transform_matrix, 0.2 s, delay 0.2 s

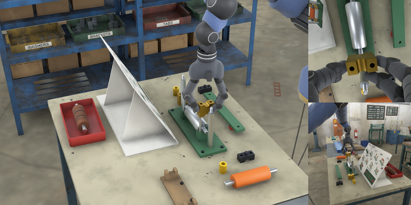R 659 -97 157, 0 -1 -100, -93 38 0, 37, tips 0 -31 176, 15 36 179, -15 21 176. Base. Camera 1438 1013 1034, -39 -75 -54, -87 48 -3
matrix: -0.379 -0.925 -0.004 0.659 -0.925 0.379 -0.006 -0.097 0.007 0.001 -1.000 0.157; gripper: 0.037; thumb: 0.000 -0.031 0.176; index: 0.015 0.036 0.179; middle: -0.015 0.021 0.176
base: 0.000 0.000 0.000

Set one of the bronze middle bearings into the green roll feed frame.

matrix: -0.379 -0.925 -0.004 0.659 -0.925 0.379 -0.006 -0.097 0.007 0.002 -1.000 0.136; gripper: 0.023; thumb: 0.000 -0.020 0.173; index: 0.015 0.018 0.174
